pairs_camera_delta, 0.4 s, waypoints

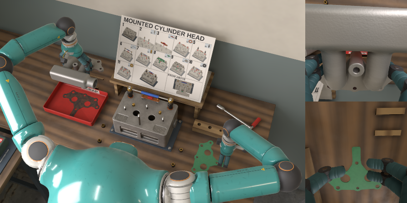R 301 236 1621, 2 58 81, -31 78 -55, 33, tips 0 -26 129, 12 24 130, -12 24 130. L -325 -150 1652, 2 58 82, -93 -28 22, 101, tips 0 60 146, 12 -58 147, -12 -58 147. Base. Camera 1531, -2 -58 -82

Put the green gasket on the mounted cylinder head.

R: position x=+0 y=+23 z=+28 rotation rx=+0.5 ry=+1.0 rz=+0.8 grip=+1 thumb thumb_x=+0 thumb_y=-1 thumb_z=+0 index index_x=+0 index_y=+0 index_z=+0 middle middle_x=+0 middle_y=-1 middle_z=+0 | L: position x=+0 y=-1 z=-3 rotation rx=+0.1 ry=+0.0 rz=+0.0 grip=-15 thumb thumb_x=+0 thumb_y=-36 thumb_z=-2 index index_x=+0 index_y=+31 index_z=+0 middle middle_x=+0 middle_y=+29 middle_z=+0 | base forward=+0 left=+0 turn_left=+0.0
